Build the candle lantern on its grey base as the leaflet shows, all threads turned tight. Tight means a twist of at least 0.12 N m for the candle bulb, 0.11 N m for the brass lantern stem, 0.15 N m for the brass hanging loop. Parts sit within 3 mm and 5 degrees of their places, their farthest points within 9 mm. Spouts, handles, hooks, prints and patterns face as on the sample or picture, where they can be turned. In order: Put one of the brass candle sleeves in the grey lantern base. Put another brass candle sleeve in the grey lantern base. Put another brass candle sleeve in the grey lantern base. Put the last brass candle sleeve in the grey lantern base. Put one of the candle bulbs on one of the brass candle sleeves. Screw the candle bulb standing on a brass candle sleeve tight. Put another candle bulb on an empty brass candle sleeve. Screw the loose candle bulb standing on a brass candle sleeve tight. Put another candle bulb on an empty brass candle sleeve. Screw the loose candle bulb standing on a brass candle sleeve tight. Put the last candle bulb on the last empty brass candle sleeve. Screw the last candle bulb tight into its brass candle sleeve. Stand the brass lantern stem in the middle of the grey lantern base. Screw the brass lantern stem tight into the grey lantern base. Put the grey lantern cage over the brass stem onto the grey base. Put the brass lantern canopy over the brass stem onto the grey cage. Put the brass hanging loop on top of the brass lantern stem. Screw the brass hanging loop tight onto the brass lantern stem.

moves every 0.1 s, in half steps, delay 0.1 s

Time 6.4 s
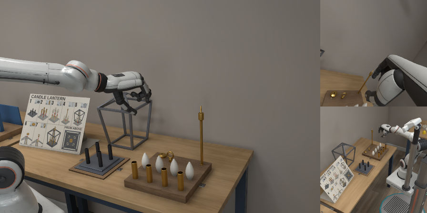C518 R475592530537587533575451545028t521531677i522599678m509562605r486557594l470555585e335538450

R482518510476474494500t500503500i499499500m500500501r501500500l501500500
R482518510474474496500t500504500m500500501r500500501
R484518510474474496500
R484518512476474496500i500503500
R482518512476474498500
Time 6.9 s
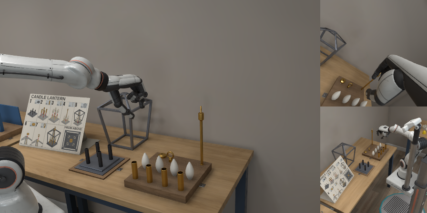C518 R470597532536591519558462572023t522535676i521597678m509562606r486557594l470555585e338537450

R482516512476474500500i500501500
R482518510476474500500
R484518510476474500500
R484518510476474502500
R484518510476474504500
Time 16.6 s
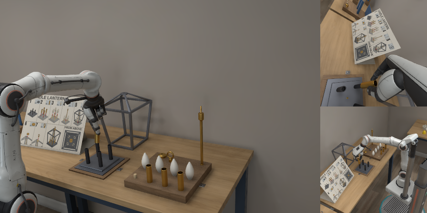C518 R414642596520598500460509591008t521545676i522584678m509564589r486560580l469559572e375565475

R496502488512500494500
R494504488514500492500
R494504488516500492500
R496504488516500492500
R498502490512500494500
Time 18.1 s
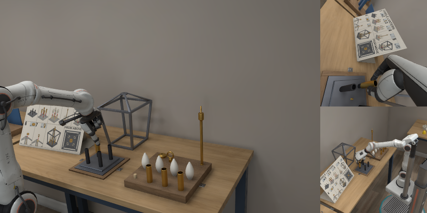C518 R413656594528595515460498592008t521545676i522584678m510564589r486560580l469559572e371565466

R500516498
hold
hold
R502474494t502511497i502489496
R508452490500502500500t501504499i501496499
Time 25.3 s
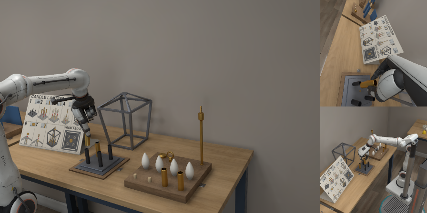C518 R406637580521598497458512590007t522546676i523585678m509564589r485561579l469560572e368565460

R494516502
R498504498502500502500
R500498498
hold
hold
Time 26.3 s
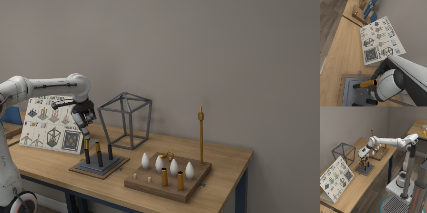C518 R405642580520598500457509590007t522546676i523585678m509564589r485561579l469560572e368565460

R498502492502500500500
R496500490506500498500
R496500488510500496500
R496502488512500494500
R496504488514500492500
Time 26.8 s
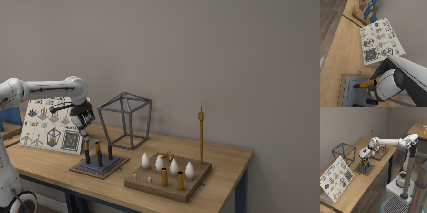C518 R405643579522597505457505590007t522546676i523585678m509564589r485561579l469560572e366565456

R494504488516500492500
R494504488516500492500
R498504492512500496500
hold
hold
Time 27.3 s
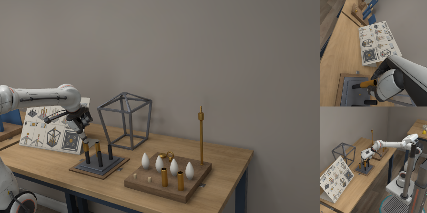C518 R404644577527595517457496590007t522546676i523585678m509564589r485561579l469560572e362567446

hold
R500524498
R500550498
R500562498
R500556498
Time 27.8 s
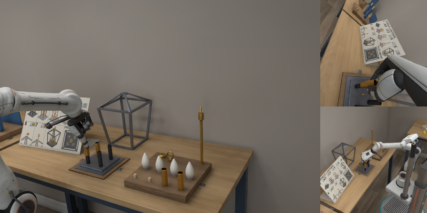C518 R404651577527595517457496590007t522546676i523585678m509564589r485561579l469560572e362567447

R500546498
R502532498
R500516498
hold
R500498498
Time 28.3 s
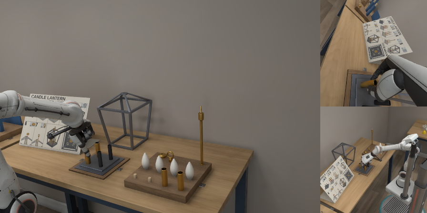C518 R404661577527595517457496590007t522546676i523585678m509564589r485561579l469560572e364566450

hold
hold
hold
R504474496t501507498i501493498
R510450492500502500500t500499500i500499500
R536446475500510500500i500501500
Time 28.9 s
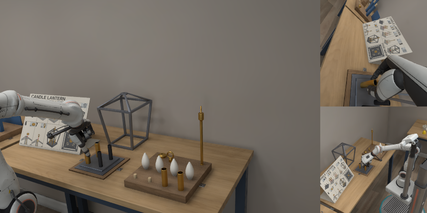C518 R404659577527595517457496590007t522546676i523586678m509564589r485561579l469560572e363566449

R563456459498518502500t499497500
R581468445498520502500t500496500i501495498
R585478439498518502500t500496500i501497498
R587486441496524500500t499491501i499508500m500500503r500499502l500500503
R587492443494530498500i499509500m500498510r500497509l501497507
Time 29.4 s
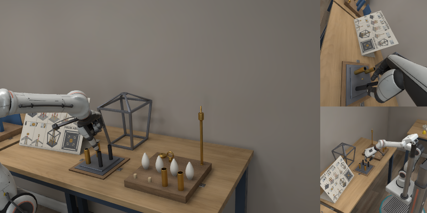C518 R420648566527595514469495595012t523543676i523588678m509564589r485561579l469560572e357568446

R589496443496530498500m500499507r500498506l502495507
R589496441496528498500t500498500m499499510r501496506l501497507
R591498439496526498500m499500507r501498505l500501504
R589498439496526498500m500500507l500501504
R589498441496526498500r500500503
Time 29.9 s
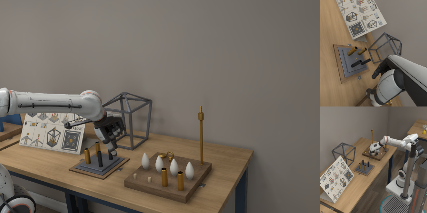C518 R444646550529596504495497600023t521536677i522598678m509561601r486556589l469556582e353567451

R589498441496526496500m500500503r499500502
R589498441496526496500r499501502l501499501
R589498441496526498500r500501502
R589498441496530498500
R587498443498530496500
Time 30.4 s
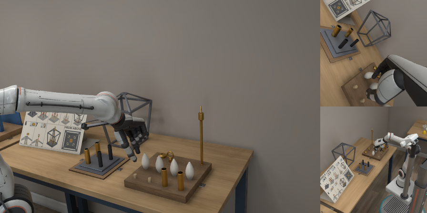C518 R468646534529596496518499598023t522536677i522598678m509561605r486557593l470556584e358566458

R579498447498524496500
R571500451496518496500
R561500459496514496500
R549502465498514496500
R532512478498510496500
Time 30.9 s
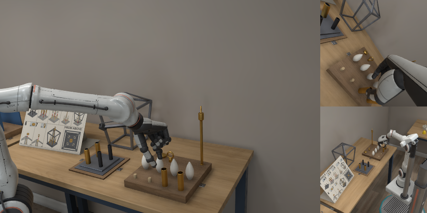C518 R489646521528595488538500592023t522536677i522598678m509561606r486557594l470555585e367565463

R518518488
R506514496
R500504498
hold
hold
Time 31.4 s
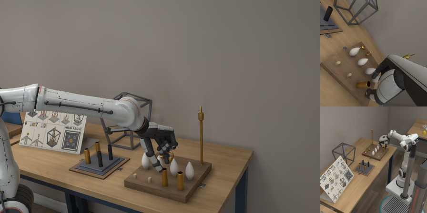C518 R494649517529595486542500591023t522536677i522598678m509561606r486557594l470555585e369565464

R500516500t500503500i500498500
R500532502t500505500i500496500
R500538502t500505500
R500530500t499505500i499496500
R500520498t499504500i499496500
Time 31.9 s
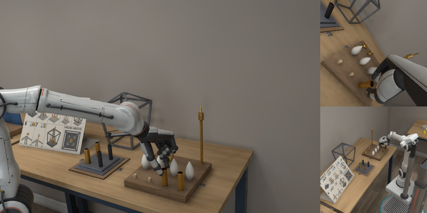C518 R494654518529595486542500591017t522540677i522595678m509561606r486557594l470555585e371565465

R498512498t500504500i500495500
Rt500504500i500495500
R500500500t500505500i500495500
Rt500505500i500495500
Rt500501500i500499500
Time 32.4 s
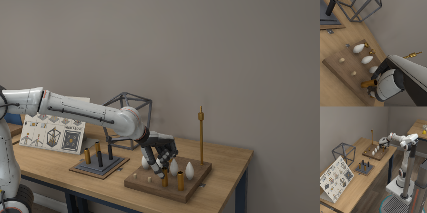C518 R494657518529595486542500591008t521546677i522589678m509561606r486557594l470555585e372565465

Rt501505498i501494498m500501498r500500499l500500499
Rt501511496i502488496m500499495r500500496l501500496
Rt501515495i502485495m500499495
Rm500500495r500500496l501501496
R498494500m500500495r500500496l501501496
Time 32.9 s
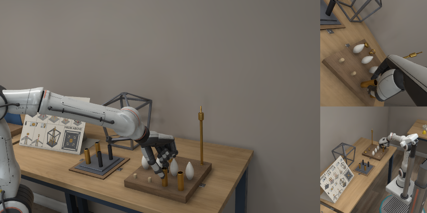C518 R494658518529595486542500591005t522547676i522587678m509561602r486557590l470555581e372565465

R498472500r499500496
R496448504m500500496r499501496l500501497
R482432520500494502500m500500496r500501496l500501497
R465428539498488504500
R449436557496486504500m500500496r500501496l500501497
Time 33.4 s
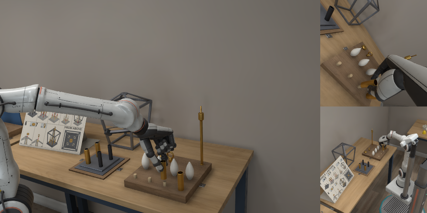C518 R493648520529595487541500591005t522548676i522587678m509562595r486557584l470557576e369565464

R439454567496484506500
R433468575498478506500m500501497r499502498l500501498
R431480577498476506500
R431490577498474508500m500502498r499502499l500501499
R429498579498474508500
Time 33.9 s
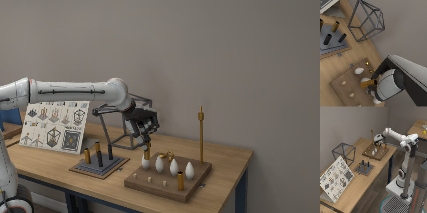C518 R474636540528595489522505597006t522548676i522587678m509563590r486559580l469559573e366565462

R429500579498476508500r500502499
R429500579498476508500
R429500579498476508500
R429500581498476508500
R431502579498474508500
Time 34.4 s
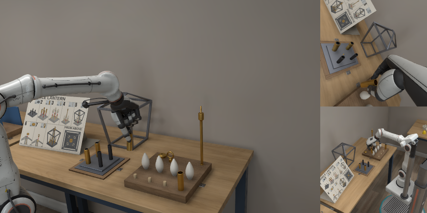C518 R456636560525596490501510600006t522548676i522587678m509564589r486561580l469559572e369565463

R433500575500472508500
R437500569500478508500
R443502563500484506500
R451506555502486506500
R463508543502486504500
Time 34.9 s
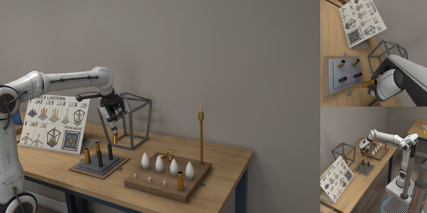C518 R437637581521597492478512597006t522548676i522587678m509564589r486561580l469559572e376565472

R476514526
R488518512502496502500
R494514504
hold
hold
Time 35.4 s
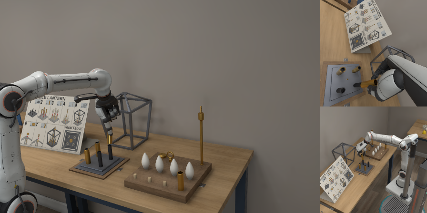C518 R432640587520598494472512595006t522548676i522587678m509564589r486561580l469559572e377565474

hold
hold
hold
R500498496
hold
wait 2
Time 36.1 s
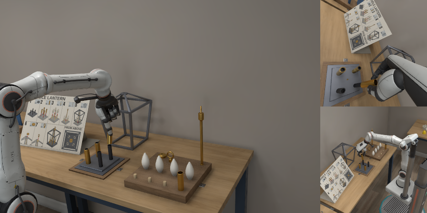C518 R432640587520598494472511595006t522548676i522587678m509564589r486561580l469559572e377565474

R500502496502502502500
R502506496504502502500
R502508496506502502500
R500506498
R500502496
R498500492502500498500
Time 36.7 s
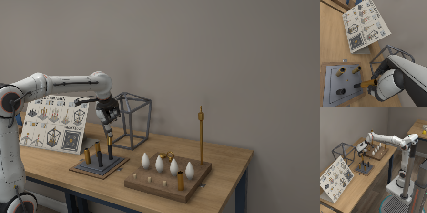C518 R432642587518598497473508596006t522548676i522587678m509564589r486561580l469559572e376565473

R494500490504500496500
R494500490506500494500
R494502490508500494500
R494502490512500492500
R494504488514500490500
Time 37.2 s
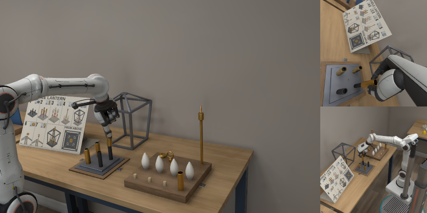C518 R431643585522598501474505596006t522548676i522587678m509564589r486561580l469559572e373565469

R494506488516500490500
R494506490512500492500
R498502494506500496500
hold
hold
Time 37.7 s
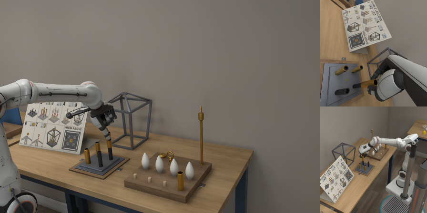C518 R430644584530595512474496596006t522548676i522587678m509564589r486561580l469559572e368565461

R500524498
R500550498
R500560498
R500556498
R500546498
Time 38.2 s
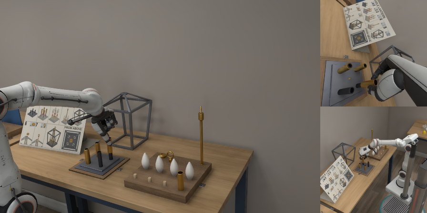C518 R430654584529595512474496596006t522548676i522587678m509564589r486561580l469559572e370565463

R500534496
R500516496
R500504498
hold
hold
R502474496t500506498i501492498
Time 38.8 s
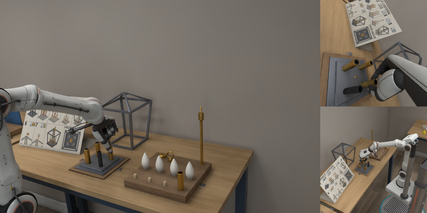C518 R430661584529595512474496596006t522548676i522588678m509564589r486561580l469559572e371565465

R510450490t500499500i500499500
R532444468500508500500i500501500
R555454445498516502500t500497500i500500499
R569466431498518502500t500496500i501495498
R573476425498518502500t500496500i501497499
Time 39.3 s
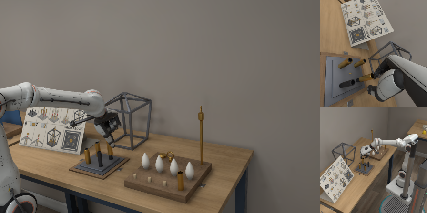C518 R438650576529595510481496598010t522547676i521592678m509564589r486561580l469559572e366565460

R575486425498522500500t500490501i500507500m500498507r500497504l501497504
R577492427496526500500i500506500m500499506r500497509l500498504
R579496425496528500500t500493501m499499511r500499507l501497508
R579496425496526498500i500501500m499500506r500499504l501499505
R577496425496524498500t500498500m500501505r500500503
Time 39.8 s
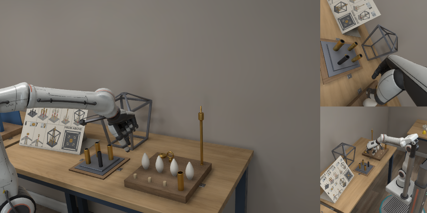C518 R457647558529596504500496600021t522537677i522597678m509562596r486558587l469557577e364565459

R577498427496524498500m500500503r500500503l500500502
R579498425496524498500m500500503r500500503l500500502
R579498425496524498500m500500503r500500503l500500502
R577498425496522498500m500500503r500500503l501500502
R577498427496522498500r500499502l501500502
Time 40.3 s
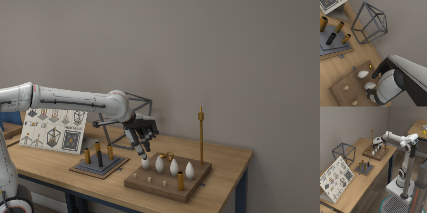C518 R478646538529596496522498598023t521535677i522598678m509562603r486558591l469556582e366565463

R577496427496526498500r500499502
R577498427496528498500
R571498431496524496500
R565498437496516496500
R555500447498514496500
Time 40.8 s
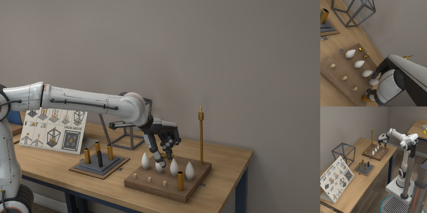C518 R501646517528595487544500590023t521535677i522598678m509562605r486557594l470556584e376565466

R543502457498514496500
R528510472
R514518486498504498500
R504516494
hold
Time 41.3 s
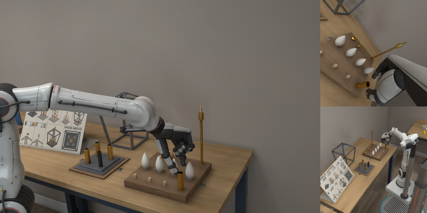C518 R509648509527595484551500586023t521535677i522598678m509562605r486557594l470556584e380565467

hold
hold
hold
hold
R498498502
hold
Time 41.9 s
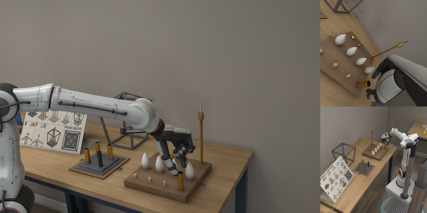C518 R509649509528595483551500586023t521535677i522598678m509562605r486557594l470556584e380565467

hold
hold
R500516500t500505500i500496500
R502532500
R500538500
R498532500t500504500i500496500
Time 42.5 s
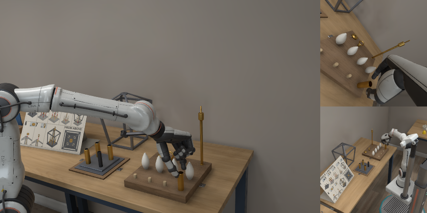C518 R510652509528595483551500586018t522539677i522595678m509562605r486557594l470556584e381565467

R498522498t500504500
R498512498i500496500
Rt500504500i500496500
Rt500504500i500496500
R500498500i500495500
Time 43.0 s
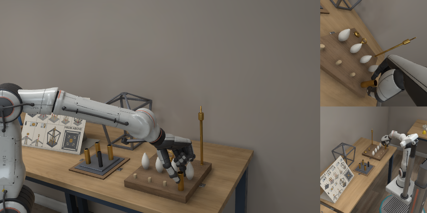C518 R510658509528595483551500586010t522545677i522590678m509562605r486557594l470556584e382565467

Rt500499500i500498500
Rt500504498i500495498m500500499r500500499
Rt500511497i501490497m500500496r500500496l500500496
Rt501516496i502487496m500500495l501500496
Rm500500495r500500496l501501496
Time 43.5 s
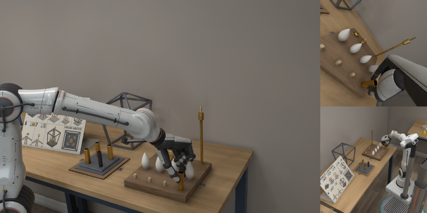C518 R510658509528595483551500586007t522546676i522587678m509562604r486557593l470556583e383565467

R498494500t502515496i502487496m500500495r500500496l501501496
R498472500m500500496r500500496
R494446504500498500500m500500496r500501496l500501497
R476430516500494502500m500500496r499501496l500501497
R454430531498488504500
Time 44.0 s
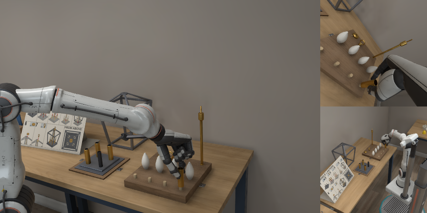C518 R509652510528595484551500586006t521547676i522586678m509562596r486557586l470557577e381565467

R435436545496484504500m500500496r499501496l500501497
R425452553496484504500m500500496l500501497
R417468559498480506500
R415480561498474508500m500501497r500502498
R413492561498472508500
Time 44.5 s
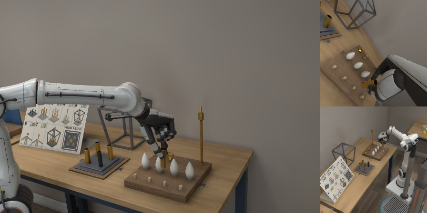C518 R492637522528595485538503593006t521547676i522586678m510563590r486558581l469559573e369565464

R411498561498474508500
R409500563498476508500t503514496r500502499
R411500563498476508500
R413502563498476508500
R411500563498476508500
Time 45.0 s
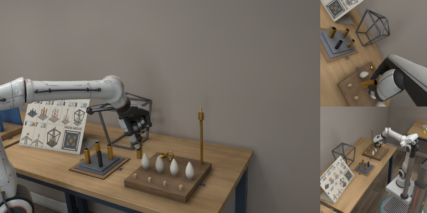C518 R465636540526596489512508599007t522547676i522586678m510564589r486561579l469559572e362565459

R411500563498476508500
R411500563500474508500
R411502563498472510500
R415500559498472508500
R419502557500478508500
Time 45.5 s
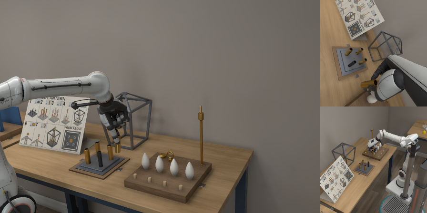C518 R443636556523597491491511599007t522547676i522586678m510564589r486561579l469559572e363565457

R427502551500484506500
R437506543500484506500
R449508535502486506500
R468516522502492504500
R484520512502496502500
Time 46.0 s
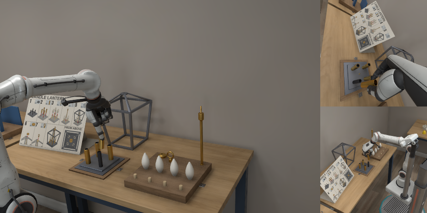C518 R425637569521598493474512596007t522547676i522586678m510564589r486561579l469559572e366565458

R494516504
hold
hold
hold
R500498498
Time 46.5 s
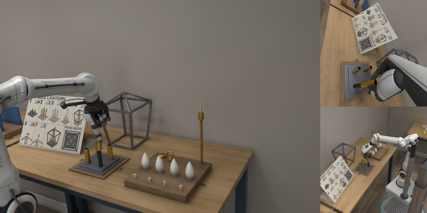C518 R422640571520598494472511595007t522547676i522586678m510564589r486561579l469559572e367565459

hold
hold
R502498496
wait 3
R500502498
R500506498500500502500
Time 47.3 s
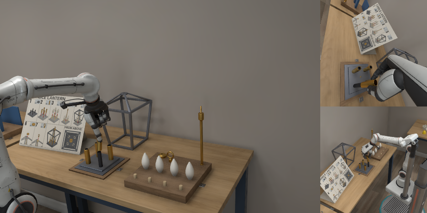C518 R422640570520598495472511595007t522547676i522586678m510564589r486561579l469559572e366565458

R502508498502500502500
R502506498
R498504498
R496502494
R494500490504500498500
